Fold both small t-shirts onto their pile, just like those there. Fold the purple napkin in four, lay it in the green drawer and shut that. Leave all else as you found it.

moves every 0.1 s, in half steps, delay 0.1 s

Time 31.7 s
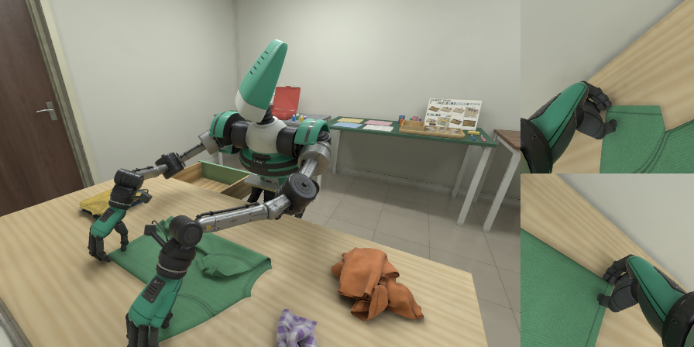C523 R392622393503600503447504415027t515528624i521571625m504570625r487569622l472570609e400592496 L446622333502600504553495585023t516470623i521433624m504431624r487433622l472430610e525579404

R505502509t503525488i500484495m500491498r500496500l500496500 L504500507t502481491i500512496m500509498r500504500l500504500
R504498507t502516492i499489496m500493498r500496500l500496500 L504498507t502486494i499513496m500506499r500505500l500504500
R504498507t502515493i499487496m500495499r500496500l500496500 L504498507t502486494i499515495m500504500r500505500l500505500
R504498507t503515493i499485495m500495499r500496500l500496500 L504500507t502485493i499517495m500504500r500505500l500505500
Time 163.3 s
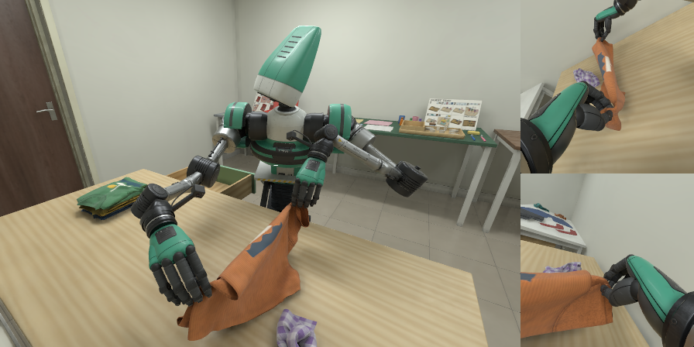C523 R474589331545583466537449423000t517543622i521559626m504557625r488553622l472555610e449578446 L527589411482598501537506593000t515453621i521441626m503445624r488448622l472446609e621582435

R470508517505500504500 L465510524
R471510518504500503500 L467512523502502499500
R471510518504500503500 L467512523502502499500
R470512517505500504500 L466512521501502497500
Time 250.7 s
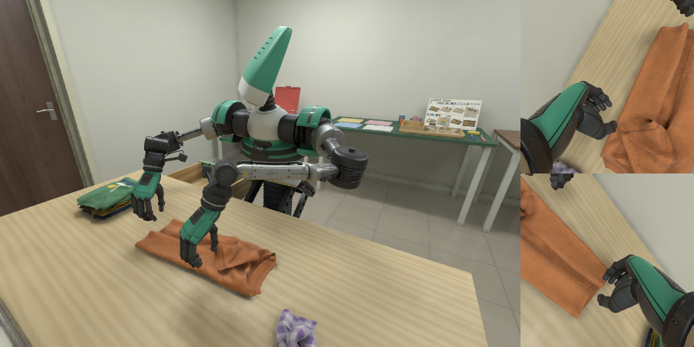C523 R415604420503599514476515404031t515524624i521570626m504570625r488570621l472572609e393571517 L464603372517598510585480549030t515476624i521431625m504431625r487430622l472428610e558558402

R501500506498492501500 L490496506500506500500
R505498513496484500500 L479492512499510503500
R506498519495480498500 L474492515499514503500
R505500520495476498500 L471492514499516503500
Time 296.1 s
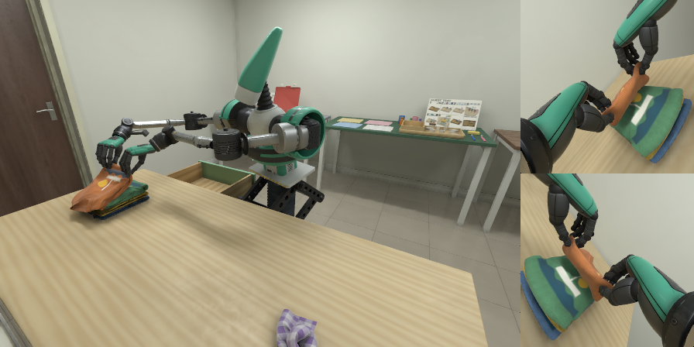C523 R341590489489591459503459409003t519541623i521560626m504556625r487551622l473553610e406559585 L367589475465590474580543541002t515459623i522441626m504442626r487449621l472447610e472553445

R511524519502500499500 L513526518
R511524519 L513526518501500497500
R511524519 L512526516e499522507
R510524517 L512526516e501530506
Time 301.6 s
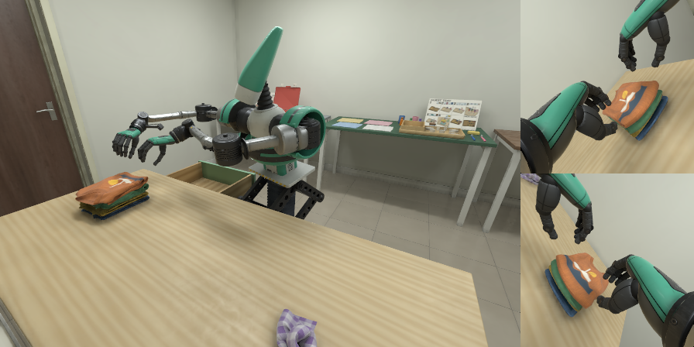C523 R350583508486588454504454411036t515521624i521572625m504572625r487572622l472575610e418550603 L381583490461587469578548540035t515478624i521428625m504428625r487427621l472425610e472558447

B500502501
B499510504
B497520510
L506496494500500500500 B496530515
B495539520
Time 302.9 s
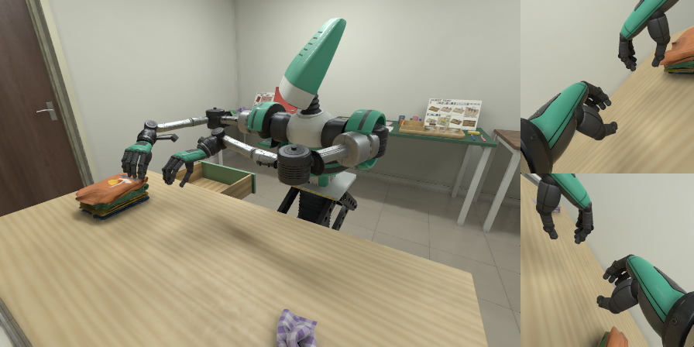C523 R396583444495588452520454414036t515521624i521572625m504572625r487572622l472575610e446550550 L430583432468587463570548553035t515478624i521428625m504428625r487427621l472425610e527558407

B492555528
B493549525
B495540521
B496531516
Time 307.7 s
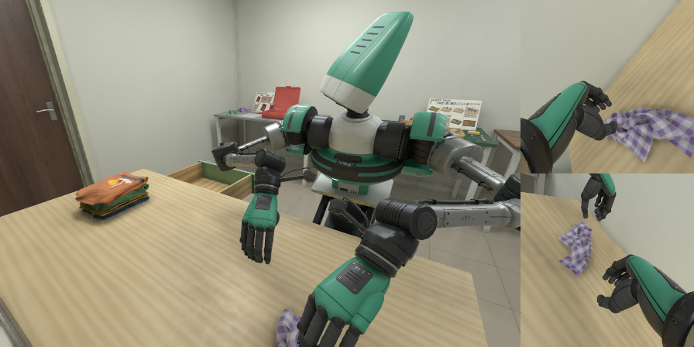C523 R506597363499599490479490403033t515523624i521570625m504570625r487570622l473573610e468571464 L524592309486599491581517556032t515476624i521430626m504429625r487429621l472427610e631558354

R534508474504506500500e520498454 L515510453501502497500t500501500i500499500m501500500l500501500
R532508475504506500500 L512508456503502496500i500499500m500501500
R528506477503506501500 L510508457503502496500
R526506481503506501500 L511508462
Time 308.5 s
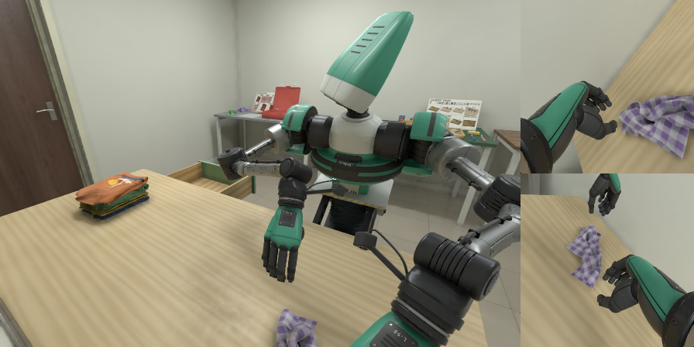C523 R517600354499600495471495404031t515524625i521569625m504570625r487570622l473572610e476572449 L529597292490599494583512554030t515475624i521430625m504431625r487429621l472428610e624559354

hold
R491498508498502497500 L501498511
R482496517496502493500 L504500523
R474494524496502489500 L505500529501498497500e522494499
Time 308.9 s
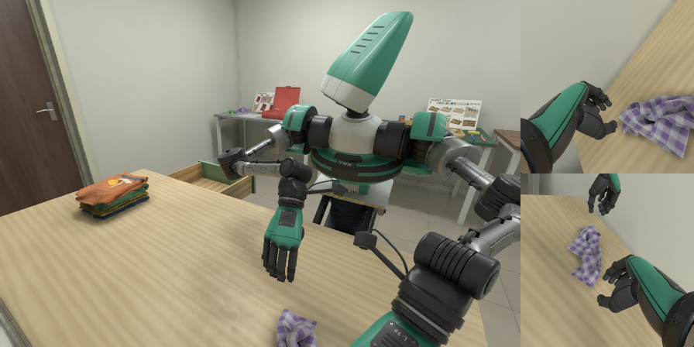C523 R517600355500600495470495405031t515524625i521569625m504570625r487570622l473572610e476572450 L529596292490599494583512554030t515475624i521430625m504431625r487429621l472428610e625559354

R471494526495504487500 L505500534e520492498
R469496527495504487500 L504502537503498496500
R467494528495504487500 L505504541503498496500
R467494530496504484500 L506506543503498496500
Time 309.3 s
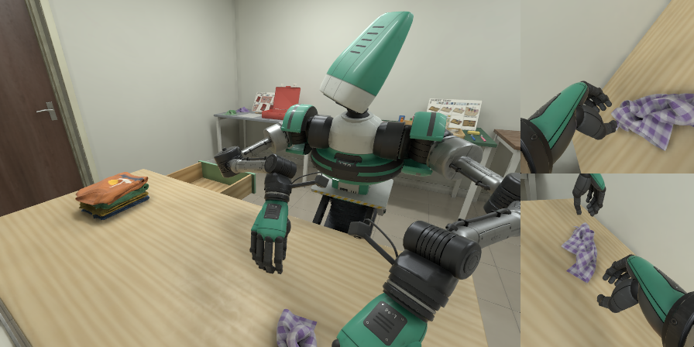C523 R511599360508599491468494406031t515524625i521569625m504570625r487570622l473572610e471573459 L530597299492599494583510556030t515476624i521430625m504431625r487429621l472428610e629558354

R465494531495504482500 L504506544503498496500
R465494531493504483500 L504508544503498496500
R464494529493504483500e483492560 L503508546503498498500t500501500i500499500m500499500r500501500
R466494529494506481500 L503510546503496498500t500496500i500502500m500501500
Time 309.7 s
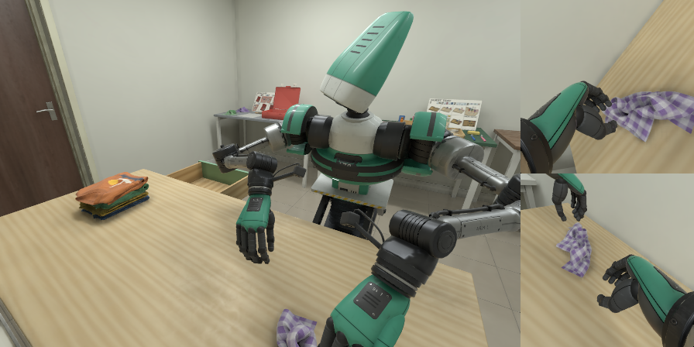C523 R504598366520597486464494407031t515524625i521569625m504570625r487570622l473572610e467574471 L531598309494600495582507557030t515476624i521430625m504431625r487429621l472428610e633558354

R466494529494506481500 L500510546503496496500t500499500i500501500r500502500l500502500
R468494529492504482500 L499512547t500497500i500501500m500501500
R469494527492504482500 L500514546501500497500t501492498i500504499m500502499r500502500l500502500
R473494525492502482500 L499516544t500501500i500499500m500499500e507500501
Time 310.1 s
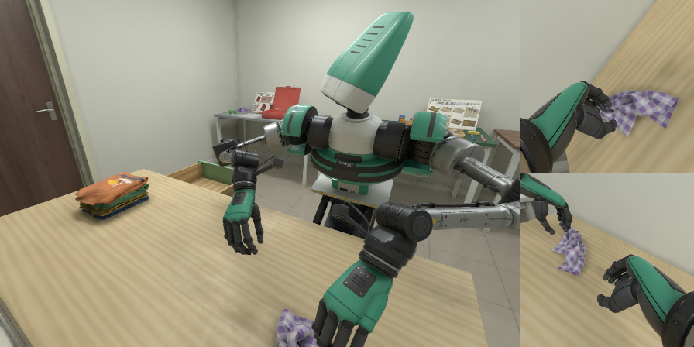C523 R497596372533592480460495409031t515524625i521569625m504570625r487570622l473572610e465572484 L532601319496600497580505559027t515474624i521431625m504432625r487431621l472429610e636559354

R474494524492502482500 L498518542502500499500t500497499i500502500m500501500r500502500l501502500e504500500
R475496521492502482500 L498520542t499503501i500500501m500500501
R477498520492502482500 L497522540502502499500t500500501i500499500m500499500r500502500l500502500
R479496519491502484500 L496522539t500494499i500503499m500501500
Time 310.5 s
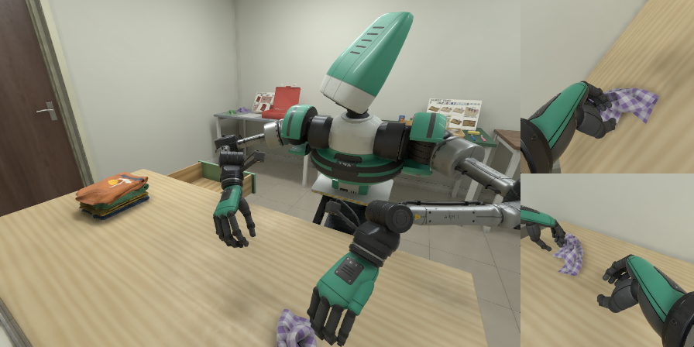C523 R492595377545586474458495410031t515524625i521569625m504570625r487570622l473572610e465570495 L531605328497600497580504559023t515471623i521433625m504432625r487433621l473431610e637560355

R480498518492502486500 L496522537503500498500t500499500i500503500m500504500r500502500l500502500
R484498516494500485500 L495522532t500498499i500502500m500501500
R486498512495500487500 L495522528t500502501i500499500m500501500
R489498509494502490500 L496518525499500498500i500499500
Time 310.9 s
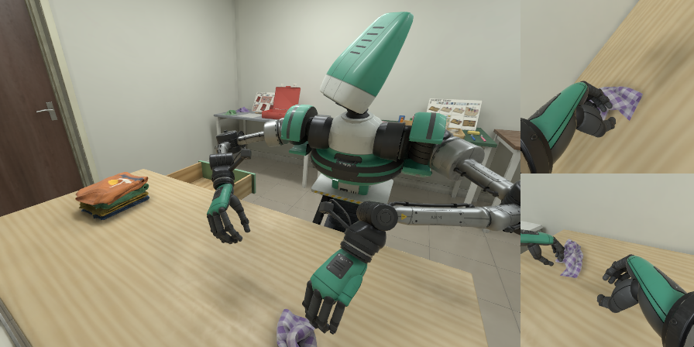C523 R488595380554578469456495410031t515524625i521569625m504570625r487570622l473572610e465567502 L531610336498600499581503559019t515469623i521435625m504434625r487435621l472433610e637563355

R491498508495502491500 L496514521t501494499i500504500m500502500
R494498506 L498508513t500501500i500500501m500500501
R497498504499500498500 Lt500494499i500502500m500502500
R500500500499500498500 Lt499503501m500502500
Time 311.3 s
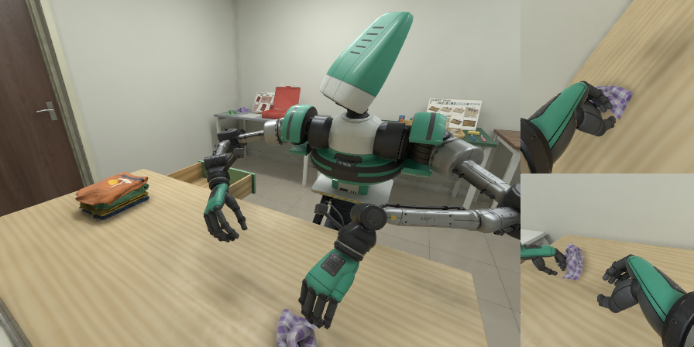C523 R486594382559574466455495411031t515524625i521569625m504570625r487570622l473572610e466566505 L530613340498600498581502559016t516467623i521437625m504435625r487436621l473434610e636564355

R502500499 Lt500497499i500503499
Lt500504501i501500500
L500500500500492500500i500499501
L500500500500484500500
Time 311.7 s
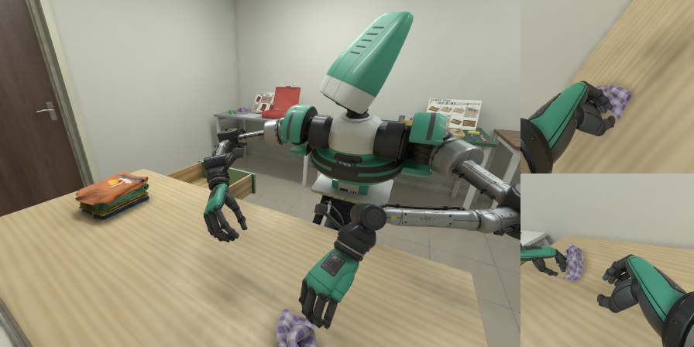C523 R486594382559573466455495411031t515524625i521569625m504570625r487570622l473572610e466566505 L530613340498600498581502559014t515466623i521438625m504437625r487436621l473434610e636564355

L500502500500480500500
L500504500500480500500
L498504501500480500500
L498506501500480500500
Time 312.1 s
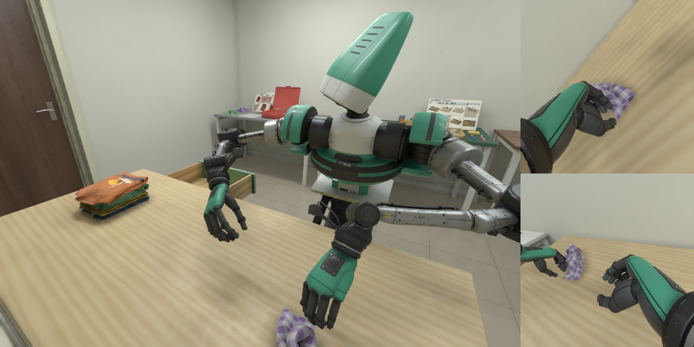C523 R486594382559573466455495411031t515524625i521569625m504570625r487570622l473572610e466566505 L530614340498600498572502569018t515469624i521436626m504437625r487436621l473434610e634565355

L500506500500482500500e487498501
L500508500500482500500t500501500m500499500
L500508500500480500500
L501512502499480498500
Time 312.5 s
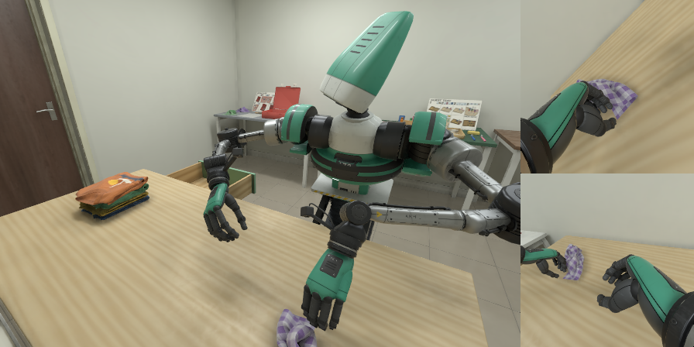C523 R486594382559573466455495411031t515524625i521569625m504570625r487570622l473572610e466566505 L529615340498600498561502579018t515470624i521436626m504437625r487436621l473434610e631565355

L500508500499480498500
L499510498500480500500
L499512498500482500500
L499512498500484500500
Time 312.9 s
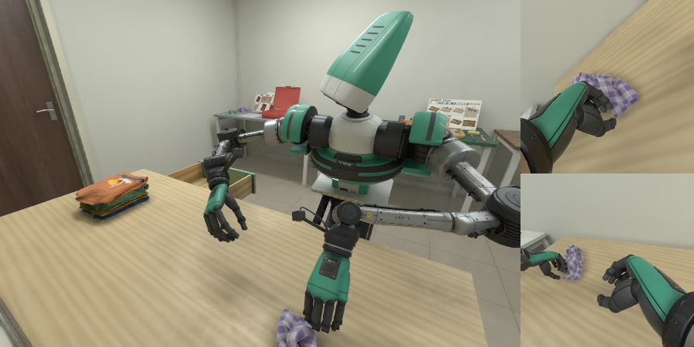C523 R486594382559573466455495411031t515524625i521569625m504570625r487570622l473572610e466566505 L529618340499600498548502587019t515470624i521436626m504436625r487436621l473434610e628567356

L498512497500486500500
L496514493500488500500
L494514485500492500500
L492510482
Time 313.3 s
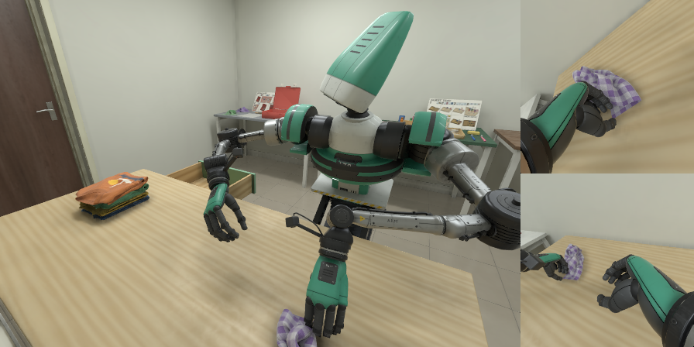C523 R486594382559573466455495411031t515524625i521569625m504570625r487570622l473572610e466566505 L529621339499600498539502592019t515470624i521436626m504436625r487436621l473434610e625569356

L496506489
Li500498500
hold
Li500497500
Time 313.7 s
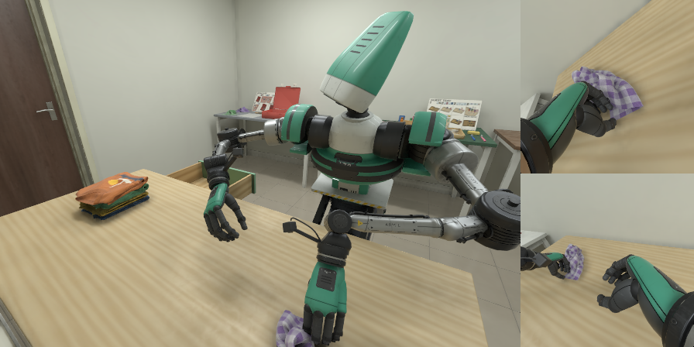C523 R486594382559573466455495411031t515524625i521569625m504570625r487570622l473572610e466566505 L528622337499600498537502593019t515470624i521438625m504436625r487436621l473434610e623570356

hold
Lr500502500l500502500
Lt500495499i500503500m500501500r500506500l500506500
Lt501491498i500505499m500502499
L501504502t501487496i500507498m500503499
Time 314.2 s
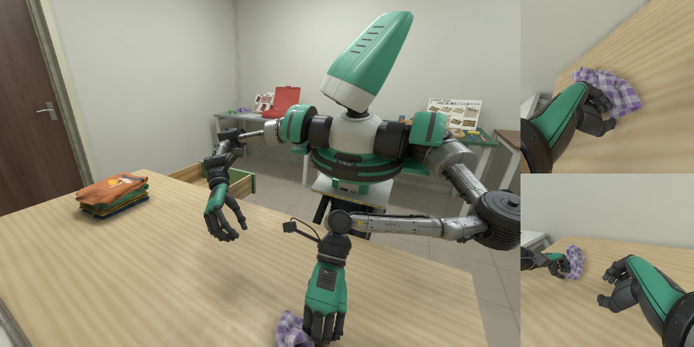C523 R486594382559573466455495411031t515524625i521569625m504570625r487570622l473572610e466566505 L528622337499600498537502593017t515469624i521437625m504436625r487440621l472438610e623570356

Lt501489497i500506498m500503499
hold
Lt500496499i500503500m500502500r500501500l500501500
L501500502m500502500r500502500l500502500
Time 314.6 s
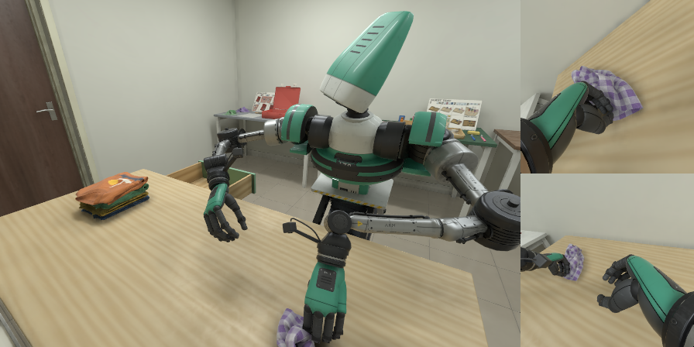C523 R486594382559573466455495411031t515524625i521569625m504570625r487570622l473572610e466566505 L528622337499600498537502593001t516457621i521443624m504440624r487442621l472440610e623570356

Lt500497499i500503499m500502500
L503500501t500497499i500503499m500502499r500502500l500502500
hold
L501500502m500501500
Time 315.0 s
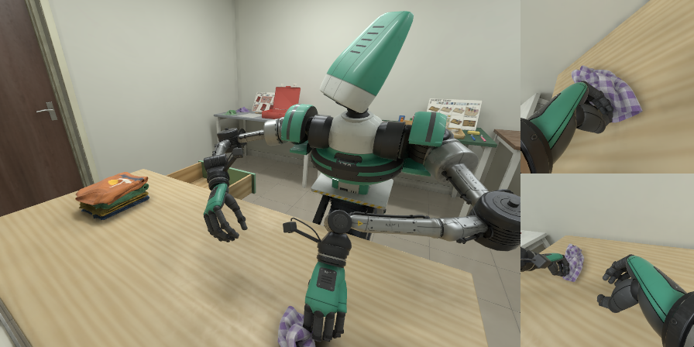C523 R486594382559573466455495411031t515524625i521569625m504570625r487570622l473572610e466566505 L528622337499600498537502593000t516455620i521445623m504442624r487444621l472442610e624570356

hold
L501500502t500509504i500497502m500499502r500499500l500499500
Li500495502m500497502r500501500l500501500
Lt500502501i500499500m500500501
L500502500t501491497i500504499m500503499r500503500l500503500
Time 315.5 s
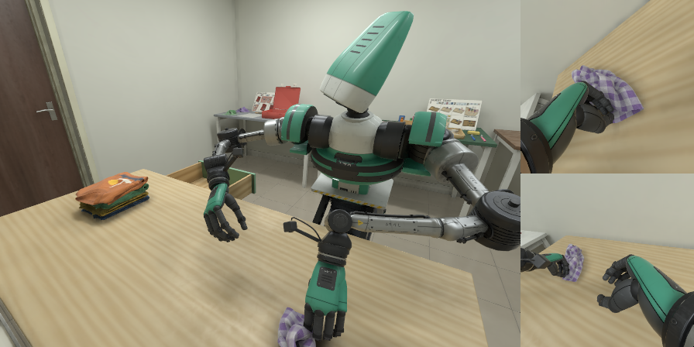C523 R486594382559573466455495411031t515524625i521569625m504570625r487570622l473572610e466566505 L528622337499600498537502593004t515461623i521444625m504441625r487444621l472442610e624570356

Lt501488496i500506498m500504498
hold
hold
Lm500501500
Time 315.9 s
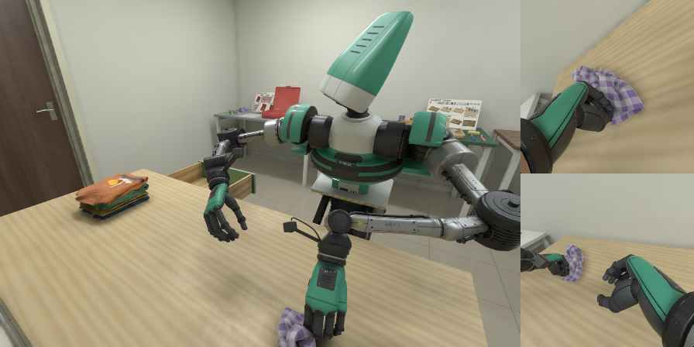C523 R486594382559573466455495411031t515524625i521569625m504570625r487570622l473572610e466566505 L528622337499600498537502593000t515455621i521445624m504445623r487447621l472445610e624570356

Lt500504503i500501501m500502502r500504500l500506500
hold
Lt500501502i500502501m500503501r500505500
Lt500498501i500503501m500505500
Lt500497500i500504500m500505500
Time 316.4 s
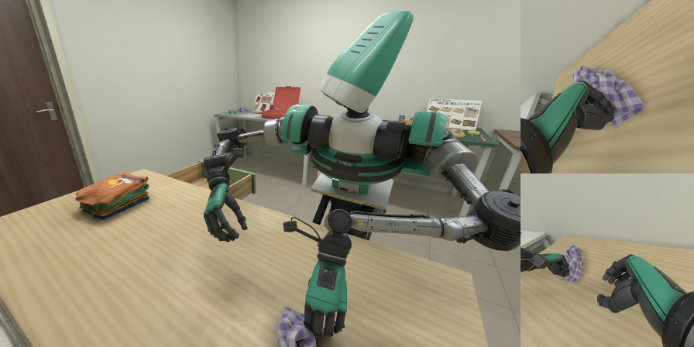C523 R486594382559573466455495411031t515524625i521569625m504570625r487570622l473572610e466566505 L528622337499600498537502593000t515457624i521446625m504447625r487451621l472451610e624570356

Lt500496500i500506499m500505500
Lt500497499i500503499m500502499
Lt501491497i499507498m501503498
Lt501485494i499510496m501504497
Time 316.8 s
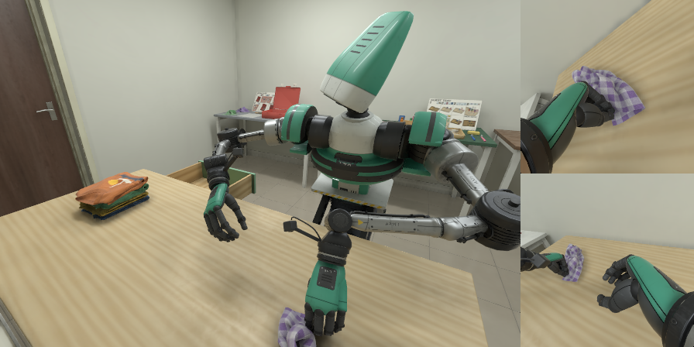C523 R486594382559573466455495411031t515524625i521569625m504570625r487570622l473572610e466566505 L528622337499600498537502593000t515457625i522447626m504451626r487453621l472451610e624570356

Lt502484494i499511496m501505498
hold
hold
L501498502
L504490503497502499500e503490496
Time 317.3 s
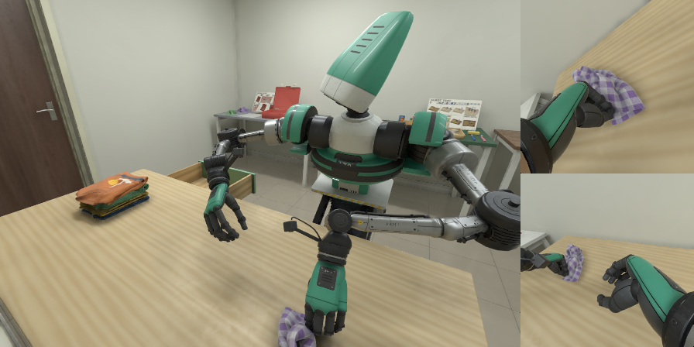C523 R486594382559573466455495411031t515524625i521569625m504570625r487570622l473572610e466566505 L528622337499600498537502593000t515455625i522448626m505451626r487453621l472451610e624570356

L504480503e506486494
L504474503498502501500i498510496
L504474503498504501500
L505476502
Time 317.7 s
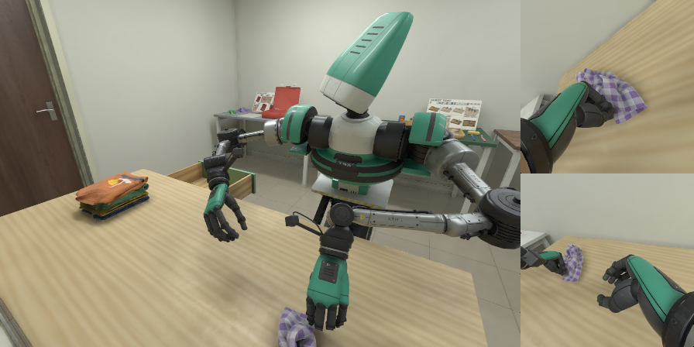C523 R486594382559573466455495411031t515524625i521569625m504570625r487570622l473572610e466566505 L529618338499600497539504592000t515455625i522448626m505451626r487453621l472451610e625568356

L505478502498502501500t500500499i499503499m499499499r500496500l500496500
L504482503498502501500
L501490502t500498499
Lt501495498i499504498m500501499
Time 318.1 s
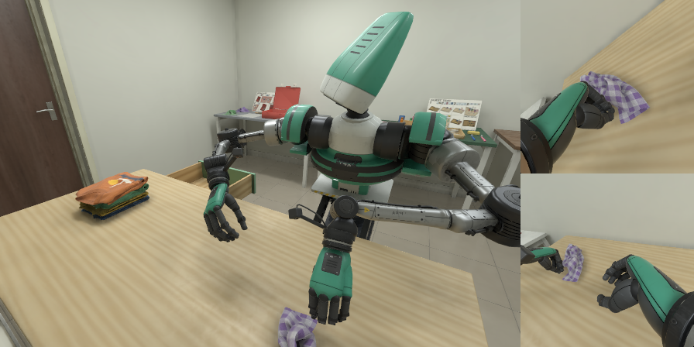C523 R486594382559573466455495411031t515524625i521569625m504570625r487570622l473572610e466566505 L530614338498600495541505591000t515457624i521448626m504450625r487450621l472448610e627566355

Lt501496499i500504499m500501500
Lt501496499i500504499
hold
Lt501497500i499503499
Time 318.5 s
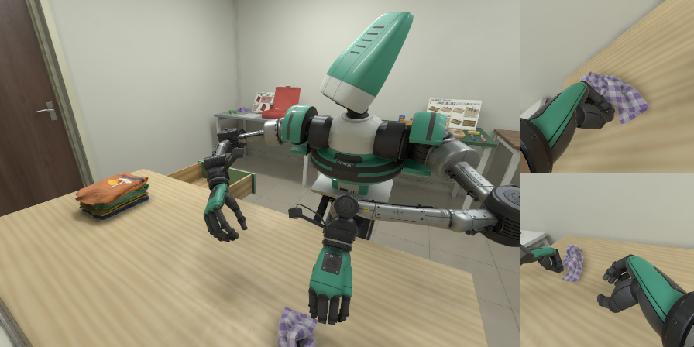C523 R486594382559573466455495411031t515524625i521569625m504570625r487570622l473572610e466566505 L530614338498600495541505591000t515457624i522448626m504450625r487449621l472447610e627566355

Lt500498499i500502499m501500500
Lt500498499
Lt500498499i500501500
hold
hold
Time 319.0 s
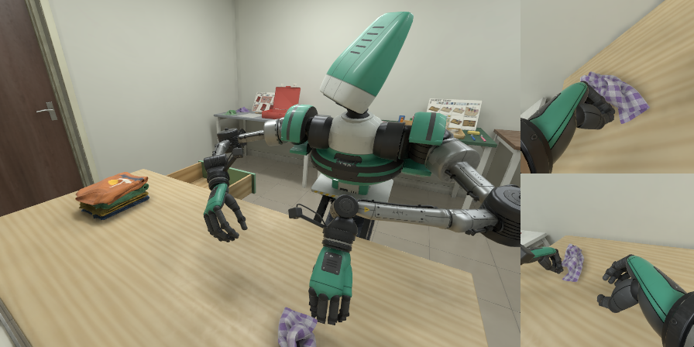C523 R486594382559573466455495411031t515524625i521569625m504570625r487570622l473572610e466566505 L530614338498600495541505591000t514459625i522450626m504450625r487449621l472447610e627566355

Lt501497499
hold
Lt500497499
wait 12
Li500502499
hold
hold
Li500499500
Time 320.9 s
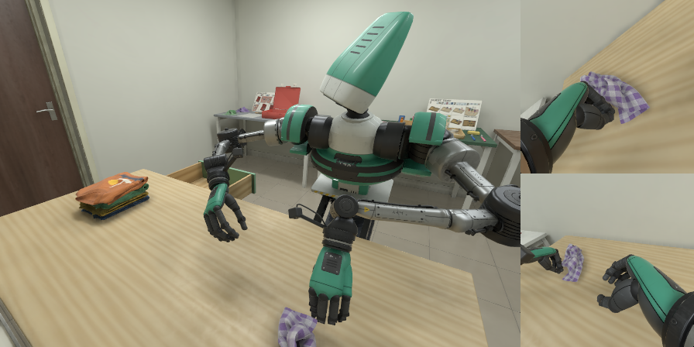C523 R486594382559573466455495411031t515524625i521569625m504570625r487570622l473572610e466566505 L530614338498600495541505591000t514459625i522450625m505450625r487449621l472447610e627566355

Lt501497499
hold
hold
Lt500497499
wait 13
Li501498500
hold
Lt500498499
hold
hold
Lt500496498
hold
Li500499500
Lt500495499
Lm500501499
L501498502500508500500i500499500
L499498503500514500500t501496499i501497501
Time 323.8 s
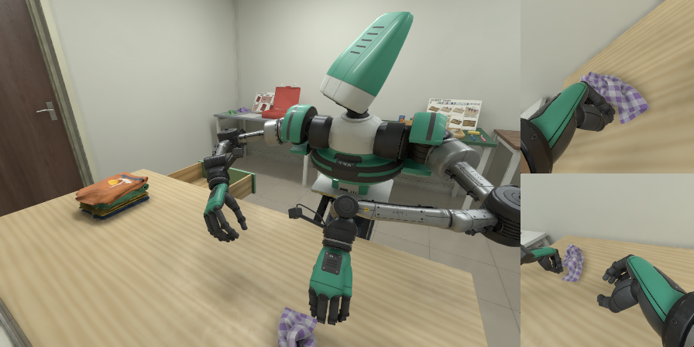C523 R486594382559573466455495411031t515524625i521569625m504570625r487570622l473572610e466566505 L530614338498600495541505591000t514459624i522451625m505450625r487449621l472447610e627566355

L499498503500518500500t501498499i501497500m500499500r500499500l500499500
L499498503500522500500t500501499i501493501m500498500r500498500l500498500
L500498504501524502500t500507500i500490501m500493500r500494500l500495500
L498498505501526502500t500504500i500494500m500497500r500497500l500497500
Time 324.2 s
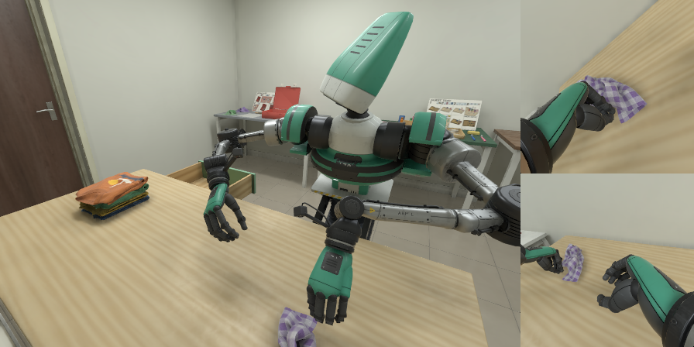C523 R486594382559573466455495411031t515524625i521569625m504570625r487570622l473572610e466566505 L530613339498600496552505585000t514459624i522450626m504449625r487448621l472446610e629566355

L497496504498528501500t500506501i500490501m500494501r500494500l500494500e520490498
L497496504498530501500t500502500i500496499m500497500r500497500l500497500
L500498504500530500500t501503500i499496499m500495500r500496500l501495500
L498498505501530502500m500498500
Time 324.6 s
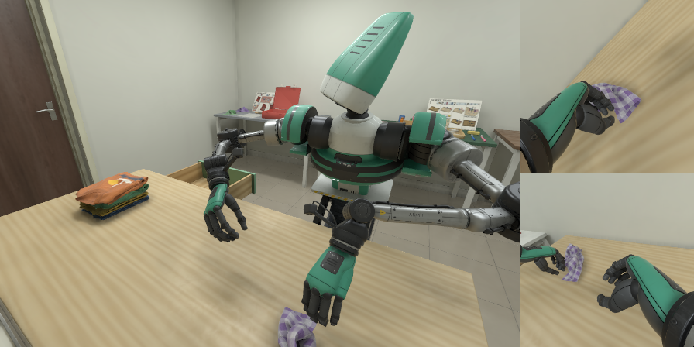C523 R486594382559573466455495411031t515524625i521569625m504570625r487570622l473572610e466566505 L529613340497600496569506572009t514465624i522440627m504443625r487442621l472440610e634565355

L497498504501532502500t501503500i499497499m500497500r500497500l500496500
L497500504500534500500t500503500i500497500m500497500r500497500
L500500504500536500500m500497500r500497500l500497500
L500498504501536502500t500503500i500497500m500496500r500496500l500497500
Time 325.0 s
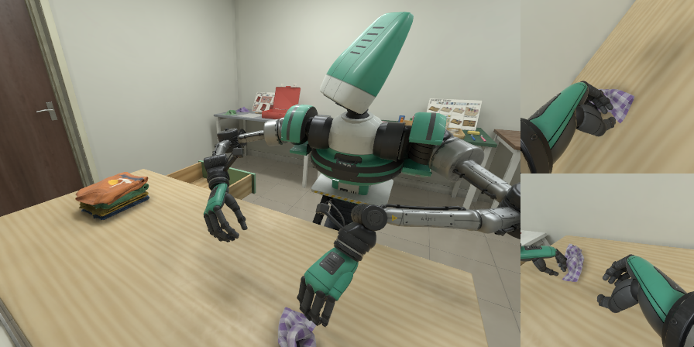C523 R486594382559573466455495411031t515524625i521569625m504570625r487570622l473572610e466566505 L529613341496600497584506553015t515468624i521438625m504439625r487438621l472436610e637564355

L497498504501536502500
L497500504500536500500t500503500i500497500m500497500r500497500l500497500e502490499
L497498504500536500500
L499498503500536500500
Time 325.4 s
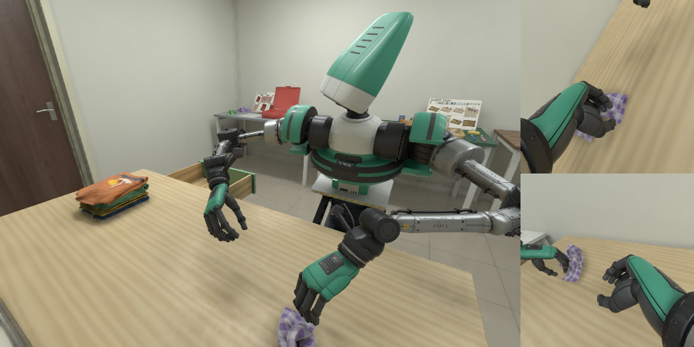C523 R486594382559573466455495411031t515524625i521569625m504570625r487570622l473572610e466566505 L528613342495600498596506528022t515471624i521435625m504435625r487434621l472433610e638563355

L499500503500538500500
L497500504501538502500
L497502504501536502500
L497502504500536500500
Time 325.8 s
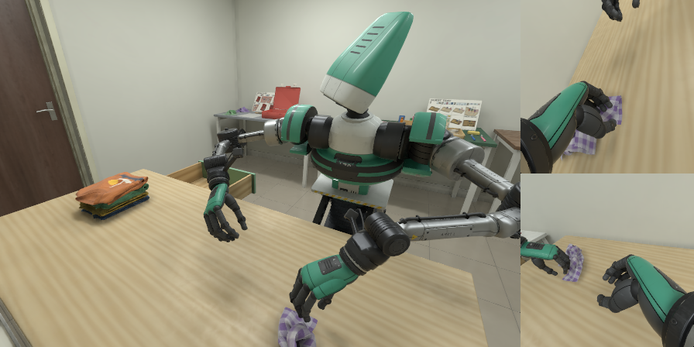C523 R486594382559573466455495411031t515524625i521569625m504570625r487570622l473572610e466566505 L528613342494600500600506501024t514472624i521434625m504434625r487433621l472431610e637563355

L499504503500534500500
L499504503500534500500
L499504503500534500500
L497504502500532500500
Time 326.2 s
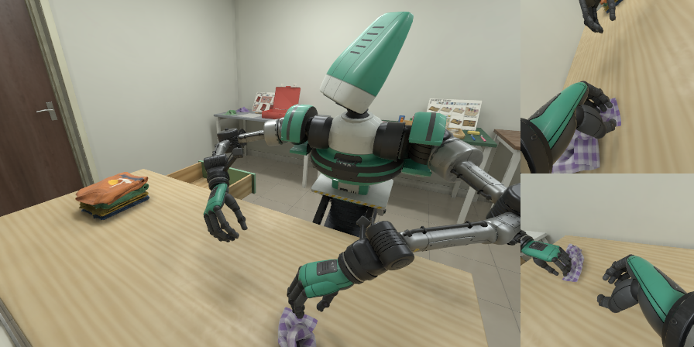C523 R486594382559573466455495411031t515524625i521569625m504570625r487570622l473572610e466566505 L527614343494600501597506475024t514472624i521434625m504434625r487433621l472431610e633566355

L498506501500530500500e475502500
L499506503500528500500
L500504500500528500500
L499504503500526500500
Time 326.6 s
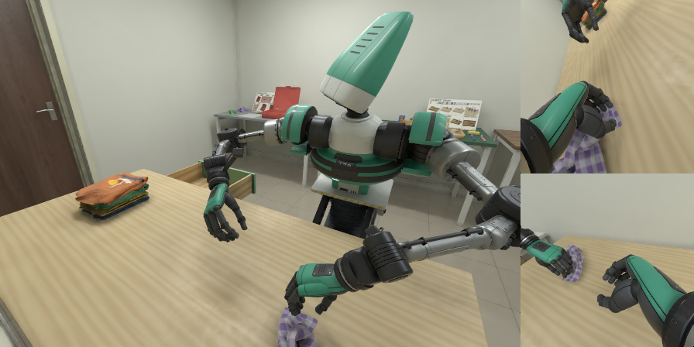C523 R486594382559573466455495411031t515524625i521569625m504570625r487570622l473572610e466566505 L527615344495600503588506454024t514472624i521434625m504434625r487433621l472431610e628567355

L498504501500524500500
L500504500500522500500
L501504502500520500500
L499502503500516500500
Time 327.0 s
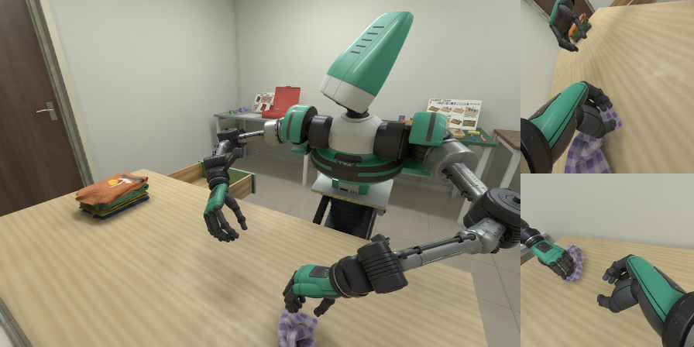C523 R486594382559573466455495411031t515524625i521569625m504570625r487570622l473572610e466566505 L527616344495600504578506438024t514472624i521434625m504434625r487433621l472431610e622568356

L498500501500510500500
hold
hold
L500504500
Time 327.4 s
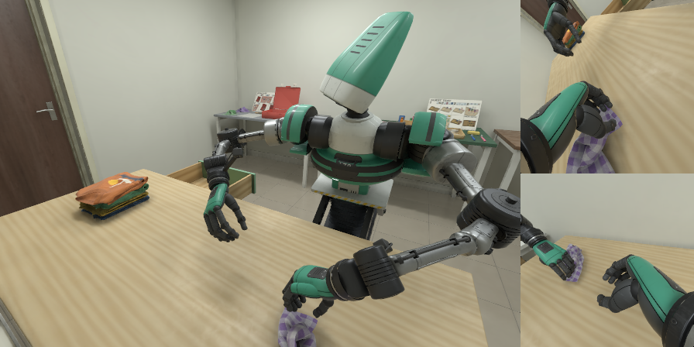C523 R486594382559573466455495411031t515524625i521569625m504570625r487570622l473572610e466566505 L527616344495600504573507432024t514472624i521434625m504434625r487433621l472431610e620568356

L500510500499500498500
L500514500
L498514501
L498514501
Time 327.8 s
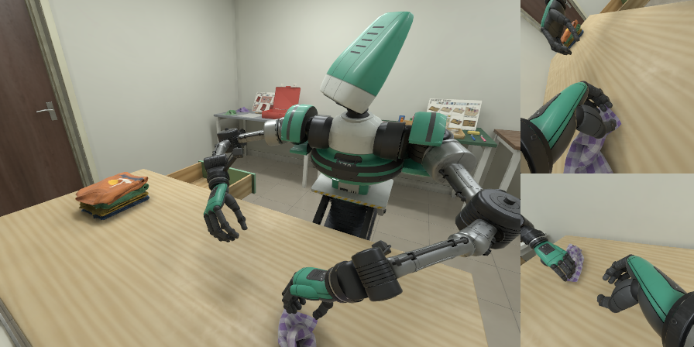C523 R486594382559573466455495411031t515524625i521569625m504570625r487570622l473572610e466566505 L526618344496600504573506432024t514472624i521434625m504434625r487433621l472431610e619569356

L498514501
L498514501
L498512501499500498500
hold
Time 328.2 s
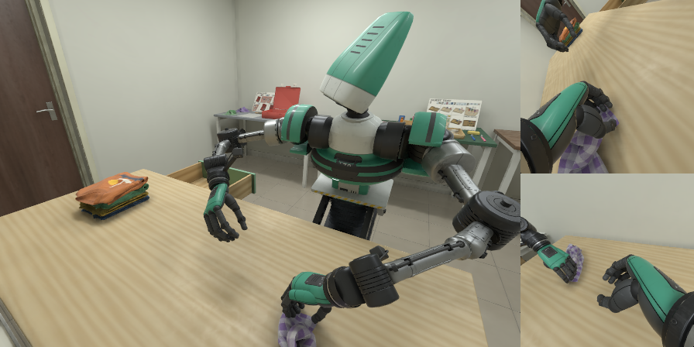C523 R486594382559573466455495411031t515524625i521569625m504570625r487570622l473572610e466566505 L526621344496600504573506432024t514472624i521434625m504434625r487433621l472431610e618570357

L500504500
Lt501500501
hold
Lt500499501i500502500m500502500r500502500l500502500
L501504502501500502500t500497500m500501500r500506500l500506500
L499504503t501492498i500505499m500503499r500506500l500507500
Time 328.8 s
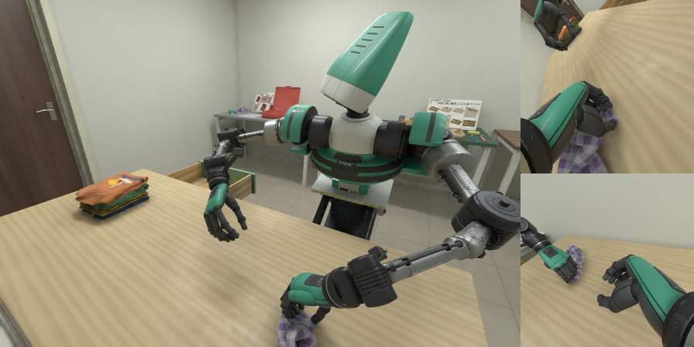C523 R486594382559573466455495411031t515524625i521569625m504570625r487570622l473572610e466566505 L526622344497600503573505432023t515472625i521434625m504434625r487434621l472432610e618570357

Lt501487496i500507498m500504499r500505500
L497504502504500503500t501489497
L497502502505500504500l500501500
L497498504r500501500l500501500
